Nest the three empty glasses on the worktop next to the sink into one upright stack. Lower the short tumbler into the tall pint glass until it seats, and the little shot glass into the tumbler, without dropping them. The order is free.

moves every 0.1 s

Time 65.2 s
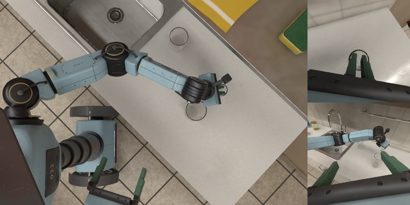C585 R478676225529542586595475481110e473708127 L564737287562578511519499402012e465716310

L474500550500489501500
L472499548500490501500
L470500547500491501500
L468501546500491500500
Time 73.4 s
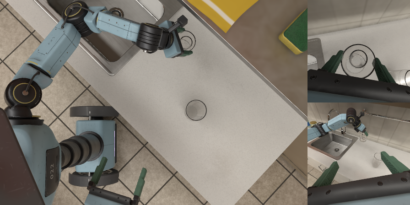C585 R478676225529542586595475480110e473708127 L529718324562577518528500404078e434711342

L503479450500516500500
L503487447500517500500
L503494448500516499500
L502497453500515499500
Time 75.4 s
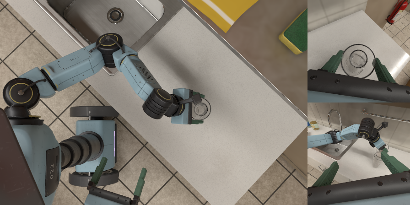C585 R478676224529542586595475480110e473708127 L541716265571570497495501400078e461715316

L500512499
L499512500
L499512500
L500511500500500501500
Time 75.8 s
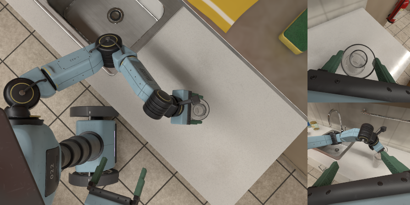C585 R478676225529542586595475480110e473708127 L541722264571570497495501400078e460718317

L502512500500500503500
L503515500500500506500
L503515500501500506500
L503513499501500505500
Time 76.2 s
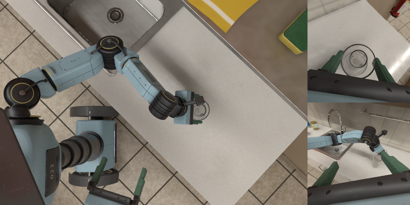C585 R478676225529542586595475480110e473708127 L543728264565576497495501400078e460719315

L501512499500500503500
L500511500
L499510500
L499511500
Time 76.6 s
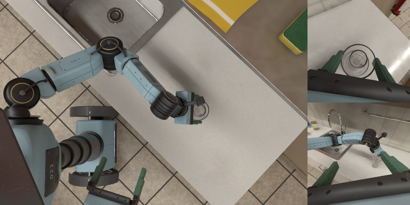C585 R478676225529542586595475481110e473708127 L543732264565576497495501400078e460720315

L500516499
L500519499
L499519498
hold
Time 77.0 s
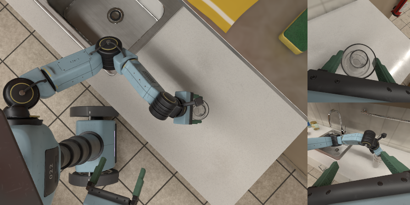C585 R478676224529542586595475480110e473708127 L543732265566575499495503400078e459721315

hold
L500516498
L500513498
hold
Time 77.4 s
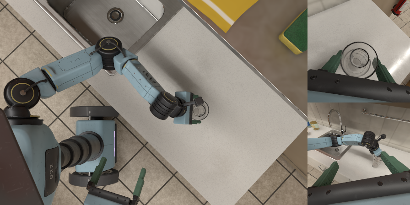C585 R478676224529542586595475480110e473708127 L543735265565576497495501400078e459722315

L501509499500500502526
L501505499
L501500499
L500492499
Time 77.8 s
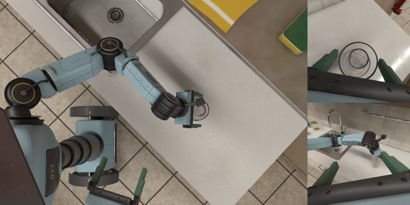C585 R478676224529542586595475480110e473708127 L543735264564577497495501400104e459722315

L496490500
L491488501
L484483501
L474474501
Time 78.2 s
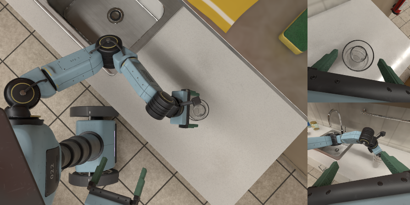C585 R478676225529542586595475481110e473708127 L537728264564577497495501400104e459720316

L468468502
L467467502
L471471502
L479478501e499482510
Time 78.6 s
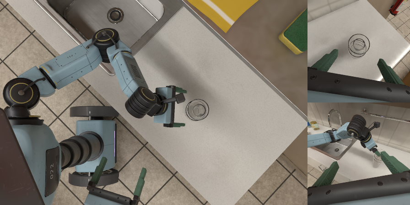C585 R478676225529542586595475481110e473708127 L524715265565576497495501400104e458715320

L487487501e498482510
L494494501e499490505
hold
hold
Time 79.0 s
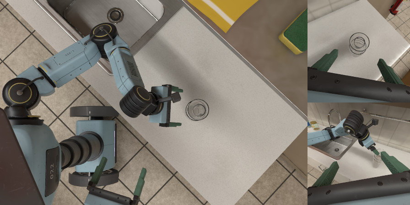C585 R478676224529542586595475480110e473708127 L522712266564577497495501400104e458710323

hold
hold
hold
hold
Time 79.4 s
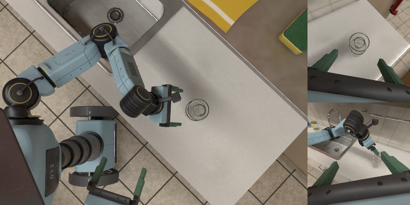C585 R478676224529542586595475480110e473708127 L522712266564577497495501400104e458710323

hold
hold
